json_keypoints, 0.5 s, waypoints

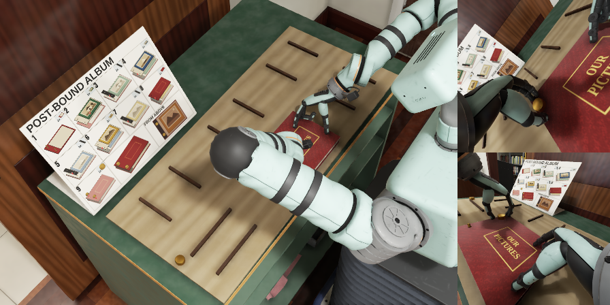R 413 -83 48, -19 54 -82, 94 34 1, 53, tips 12 -8 104, 13 79 106, 6 36 62. L 455 93 52, 2 -1 -100, -98 17 -3, 37, tips 13 -15 104, 20 -65 105, 5 -64 106. Base. Camera -5 711 1226, 38 -42 -82, -80 -60 -6
{"right": {"points": [435.6, -147.8, 146.4, 378.7, -95.1, 47.8, 447.3, -70.0, 48.7], "thumb": [12.4, -8.4, 103.9], "index": [12.8, 78.6, 106.1], "middle": [5.7, 36.1, 62.0]}, "left": {"points": [452.6, 93.4, 171.7, 427.5, 97.6, 51.0, 483.5, 87.6, 52.4], "thumb": [13.2, -14.9, 104.4], "index": [19.9, -64.6, 104.9], "middle": [4.8, -64.4, 105.5]}, "base": [0.0, 0.0, 0.000]}

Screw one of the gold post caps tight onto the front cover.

{"right": {"points": [436.4, -147.9, 144.0, 379.4, -95.3, 45.8, 446.0, -71.2, 45.6], "thumb": [12.8, -8.4, 104.1], "index": [10.6, 73.6, 106.5], "middle": [5.7, 36.1, 61.9]}, "left": {"points": [453.2, 91.9, 171.7, 435.8, 95.2, 51.3, 476.6, 87.8, 52.3], "thumb": [12.7, -24.0, 104.4], "index": [19.9, -55.5, 104.9], "middle": [5.4, -54.6, 105.0]}, "base": [-0.4, -0.1, 0.000]}
